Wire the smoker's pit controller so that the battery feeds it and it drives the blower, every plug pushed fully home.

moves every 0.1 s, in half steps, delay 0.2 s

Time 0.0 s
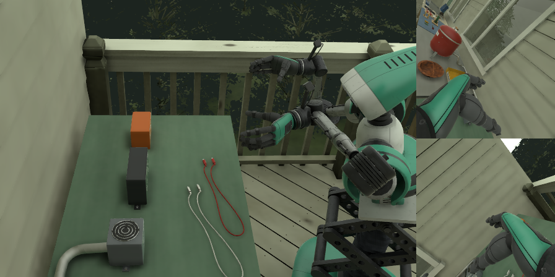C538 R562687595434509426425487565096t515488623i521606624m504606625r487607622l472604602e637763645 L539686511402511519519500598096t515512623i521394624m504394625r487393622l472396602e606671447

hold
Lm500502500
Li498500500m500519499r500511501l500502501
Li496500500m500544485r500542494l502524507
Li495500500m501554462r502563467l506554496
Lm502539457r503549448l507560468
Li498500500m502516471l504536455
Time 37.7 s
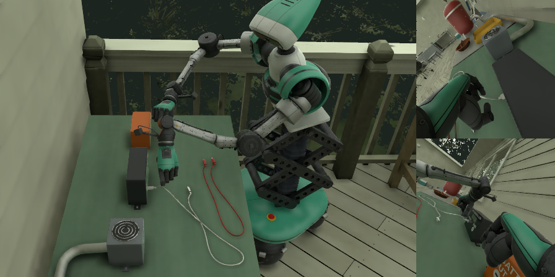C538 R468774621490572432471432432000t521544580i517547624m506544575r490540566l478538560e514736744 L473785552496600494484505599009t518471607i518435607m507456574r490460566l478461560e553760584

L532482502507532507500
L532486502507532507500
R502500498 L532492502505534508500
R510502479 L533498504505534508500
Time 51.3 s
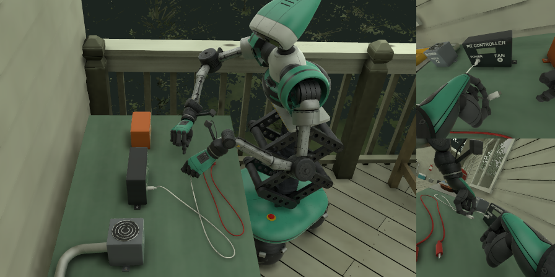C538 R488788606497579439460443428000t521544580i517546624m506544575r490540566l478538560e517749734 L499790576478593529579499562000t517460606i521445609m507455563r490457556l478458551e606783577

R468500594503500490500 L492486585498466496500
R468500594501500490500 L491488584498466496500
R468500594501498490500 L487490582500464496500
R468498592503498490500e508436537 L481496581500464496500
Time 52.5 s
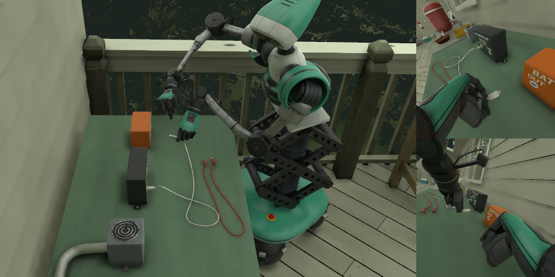C538 R471788666514579441450454427000t521544580i517546624m506544575r490540566l478538560e523718764 L483790625470595503509500600000t516460606i519445609m507455563r490457556l478458551e568782615

R482502554e512508515 L456512501500492500500e457466491
R488500538502500496500e507506509 L467508496502496500500e468474487
R494500519e502504504 L483502496502498500500e483486490
R499498506e500502500 Lt503488493i502513492
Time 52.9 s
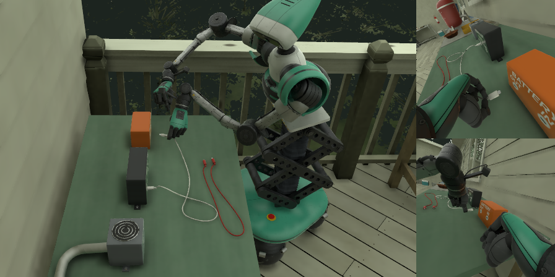C538 R467788681519578441447457427000t521544580i517546624m506544575r490540566l478538560e528720770 L473793631471596498496500600000t516460606i519445609m507455563r490457556l478458551e558773620

Lt503489494i502512493
R500498500 Lt503493496i501508495
hold
L500500500
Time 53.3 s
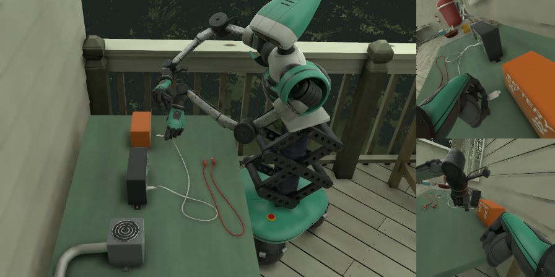C538 R466787685520578441447458426000t521544580i517546624m506544575r490540566l478538560e528721770 L470794630471596499495500600000t515460606i518445609m507455563r490457556l478458551e556771619

hold
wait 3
L498498500
hold
hold
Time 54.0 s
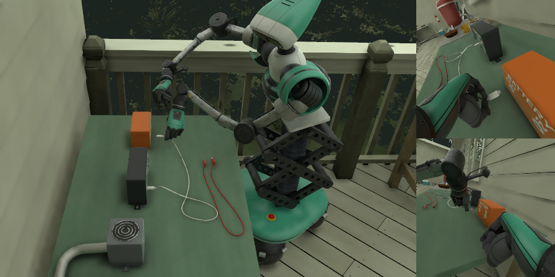C538 R466788685520579441447458426000t521544580i517546624m506544575r490540566l478538560e528721770 L470794630471596499495500600000t516460606i519445609m507455563r490457556l478458551e556771619

hold
L496498500501498494500
L490496501505496487500
L486494502506496483500
L486496502508498483500e477470527
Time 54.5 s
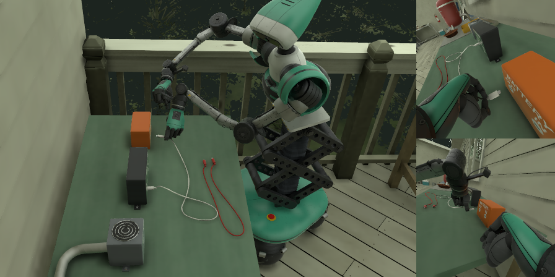C538 R466788685520579441447458426000t521544580i517546624m506544575r490540566l478538560e528721770 L470794630473596499494499600000t516460606i519445609m507455563r490457556l478458551e555770620

L488496503506498485500e481474528
L492496503505498489500e484478520
Le491488509
hold
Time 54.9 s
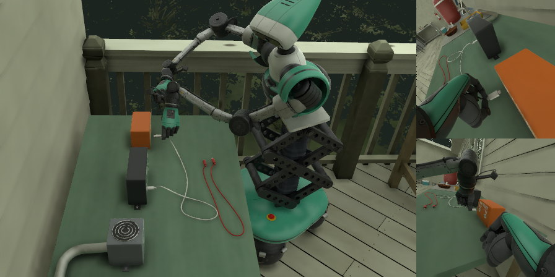C538 R466788685520579441447458426000t521544580i517546624m506544575r490540566l478538560e528721770 L467793631484599503492496600000t516460606i519445609m507455563r490457556l478458551e550764625

L500500500500500500500
hold
hold
hold
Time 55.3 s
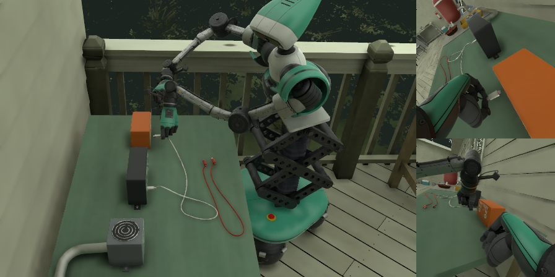C538 R466788685520579441447458426000t521544580i517546624m506544575r490540566l478538560e528721770 L467793631487599504491495599000t516460606i519445609m507455563r490457556l478458551e549762626

hold
L498498500
L494500499
L492500499
L490500499e489488493
L488498499e487486489
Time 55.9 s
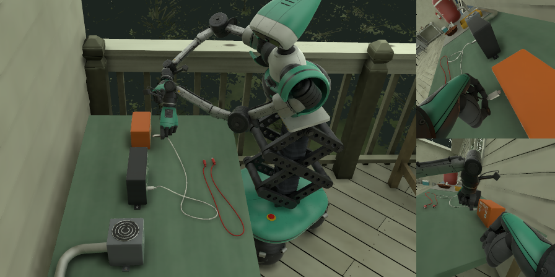C538 R466788685520579441447458426000t521544580i517546624m506544575r490540566l478538560e528721770 L466793631487599504491495599000t516460606i519445609m507455563r490457556l478458551e548762626

L488498497e487486491
L490498497e489486495
L488498497e489484495
L486498500t503491495i502510494e489482495
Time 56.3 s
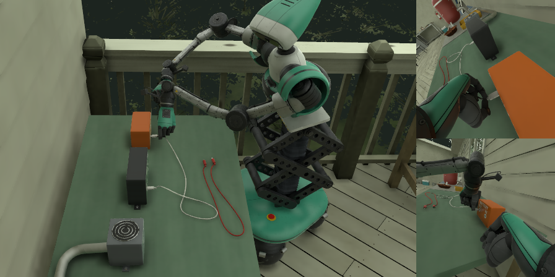C538 R466788685520579441447458426000t521544580i517546624m506544575r490540566l478538560e528721770 L464793631487599504491495599000t516460606i519445609m507455563r490457556l478458551e546759625

L484500498t503489494i502511493e488482497
L482498498t504488493i503512492e488480499
L480498500t504487493i502514491e486478500
L478496502t504486491i501515489e486476502
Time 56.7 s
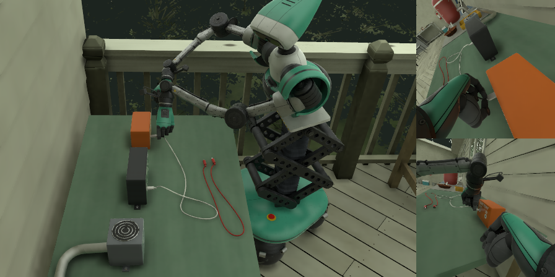C538 R466787685520579441447458426000t521544580i517546624m506544575r490540566l478538560e528721770 L463793631487599504491495599000t515460606i519445609m507455563r490457556l478458551e544756624

L482498500e490482501
L498502500500500500500e500502500
L498500500
hold
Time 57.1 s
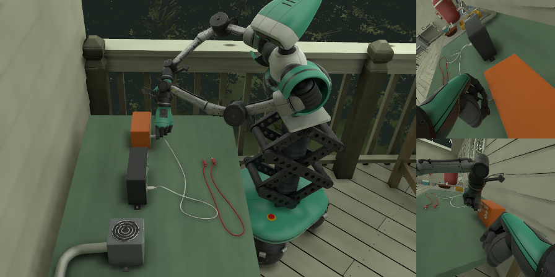C538 R466787685519579441447458426000t521544580i517546624m506544575r490540566l478538560e528721770 L461793631488599504490495599000t515459606i518444609m507455563r490457556l478458551e543753623

L496496500500502502500
hold
hold
hold
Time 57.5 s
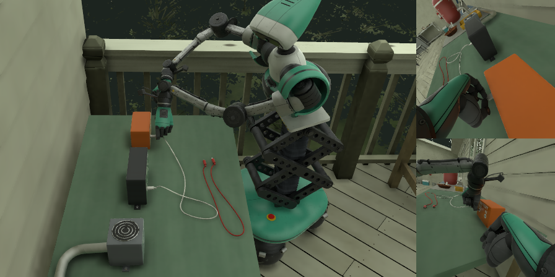C538 R466788685520579441447458426000t521544580i517546624m506544575r490540566l478538560e528721770 L461793631488599504490495599000t516459606i518444609m507455563r490457556l478458551e543755623

hold
R500500498 L496498500
R499498494498500502500
R498496486496500502500
R498496478494502505500
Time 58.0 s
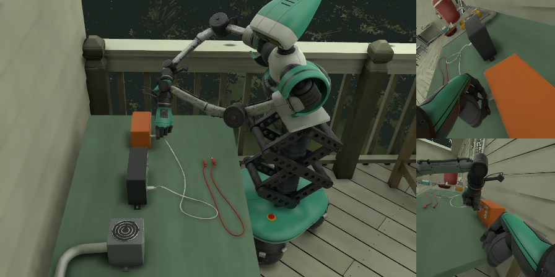C538 R466788685520579441447458426000t521544580i517546624m506544575r490540566l478538560e528721770 L461793631488599504490495599000t516459606i518444609m507455563r490457556l478458551e543755623

R497492470493504507500
R496488464489504507500
R497486458487504510500
R497484454487506510500 L496498500
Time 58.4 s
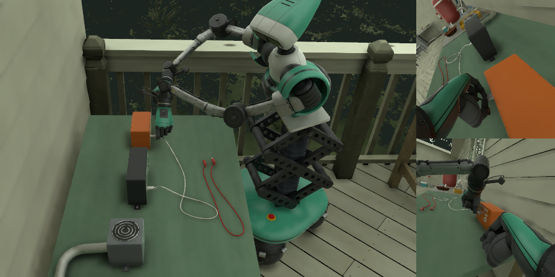C538 R465786680516577438447454429000t521544580i517546624m506544575r490540566l478538560e528722770 L461793631488599504490495599000t516459606i518444609m507455563r490457556l478458551e543755623

R495480452485508510500
R494478450485510510500e504536498
R492478451485514510500
R491476455485516510500
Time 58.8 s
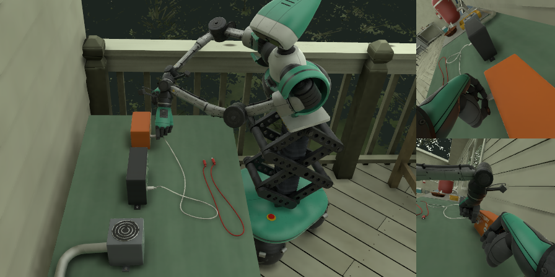C538 R464783671509572431448445435000t521544580i517546624m506544575r490540566l478538560e527727768 L461793631488599504490495599000t516459606i518444609m507455563r490457556l478458551e543755623

R491474459487516510500
R492474463487518508500
R491474471489520505500
R488476479490522503500
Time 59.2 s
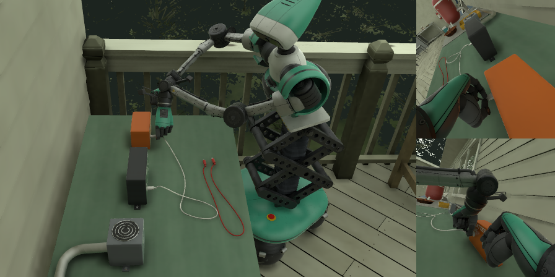C538 R461777660495564423447433448000t521544580i517546624m506544575r490540566l478538560e528735767 L461793631488599504490495599000t516459606i518444609m507455563r490457556l478458551e543755623

R487478489494522503500
R488482499496520500500
R489486507498520498500
R492490517502518496500
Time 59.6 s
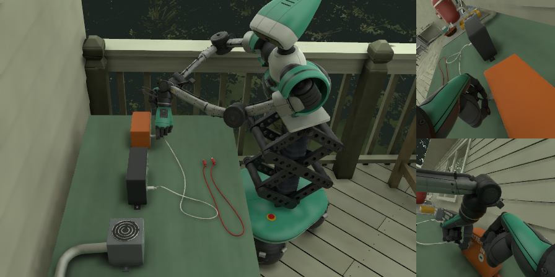C538 R459771655482559421442429461000t521544580i517546624m506544575r490540566l478538560e532745767 L461793631488599504490495599000t516459606i518444609m507455563r490457556l478458551e543755623

R493494529503516494500e537542508
R494496539505514493500e543544507
R501502546507512493500e549542509
R506502554509508495500e551536510
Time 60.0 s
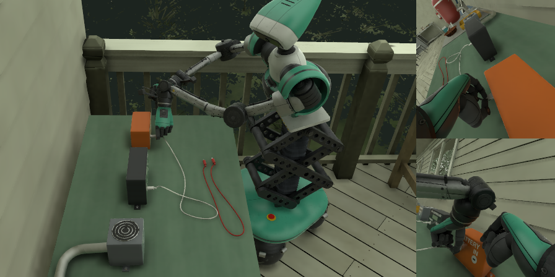C538 R457769659473560424435431469000t521544580i517546624m506544575r490540566l478538560e539754768 L461793631488599504490495599000t516459606i518444609m507455563r490457556l478458551e543755623

R509504561511506495500e554532512
R515506565511502495500e556528514
R520506570512500497500e558524516
R526506574512498499500e558518516
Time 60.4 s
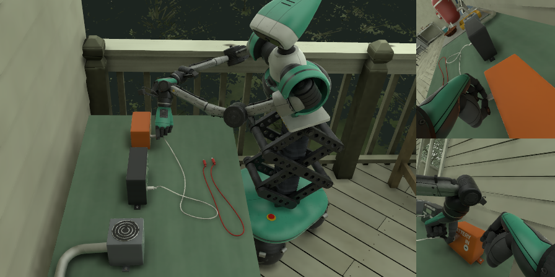C538 R458770669472565430430436469000t521544580i517546624m506544575r490540566l478538560e550762770 L461793631488599504490495599000t516459606i518444609m507455563r490457556l478458551e543754623

R530504573514496500500e558514516
R534502573514492502500e558508516
R538500572515490504500e558502516
R540496570515490506500e556498516
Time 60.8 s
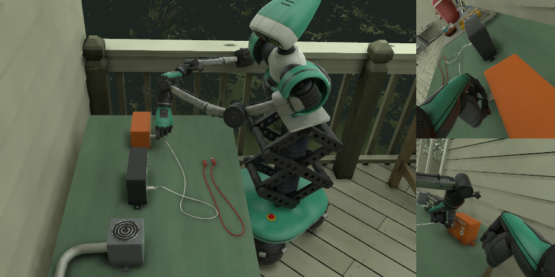C538 R464771685473572436428441463000t521544580i517546624m506544575r490540566l478538560e563767773 L461793631488599504490495599000t516459606i518444609m507455563r490457556l478458551e543755623

R544496570515488506500e554494516
R499498506500500500500 L500500502
hold
R501498506
